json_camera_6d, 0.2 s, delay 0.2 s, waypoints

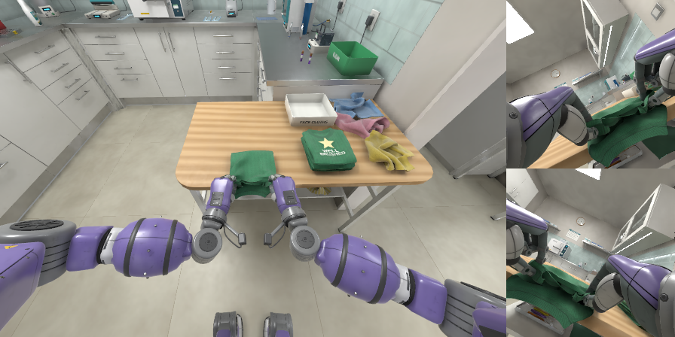R 61 49 573, -23 -16 96, -3 -98 -17, 0, tips 15 40 123, 16 55 125, 6 44 66, -10 41 59. L -64 50 572, 18 -17 97, 2 99 17, 0, tips 16 -38 123, 16 -55 125, 6 -44 66, -10 -42 59. Base. Head 0 52. Camera 1312, 0 -62 -78
{"right": {"position": [0.061, 0.049, 0.573], "rotation": [-0.973, 0.066, -0.220, -0.028, -0.985, -0.171], "gripper": 0.000, "thumb": [0.015, 0.040, 0.123], "index": [0.016, 0.055, 0.125], "middle": [0.006, 0.044, 0.066], "ring": [-0.010, 0.041, 0.059]}, "left": {"position": [-0.064, 0.050, 0.572], "rotation": [0.983, 0.011, -0.185, 0.021, 0.985, 0.168], "gripper": 0.000, "thumb": [0.016, -0.038, 0.123], "index": [0.016, -0.055, 0.125], "middle": [0.006, -0.044, 0.066], "ring": [-0.010, -0.042, 0.059]}, "base": [0.000, 0.000, 0.000], "head": [-0.002, 0.902]}

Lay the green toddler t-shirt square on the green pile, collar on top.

{"right": {"position": [0.061, 0.049, 0.572], "rotation": [-0.973, 0.066, -0.221, -0.030, -0.986, -0.164], "gripper": 0.005, "thumb": [0.015, 0.033, 0.124], "index": [0.015, 0.061, 0.125], "middle": [0.006, 0.044, 0.072], "ring": [-0.010, 0.040, 0.066]}, "left": {"position": [-0.064, 0.050, 0.572], "rotation": [0.983, 0.009, -0.183, 0.020, 0.988, 0.155], "gripper": 0.006, "thumb": [0.015, -0.032, 0.124], "index": [0.015, -0.061, 0.125], "middle": [0.006, -0.044, 0.071], "ring": [-0.010, -0.040, 0.065]}, "base": [0.000, 0.000, 0.000], "head": [-0.001, 0.902]}
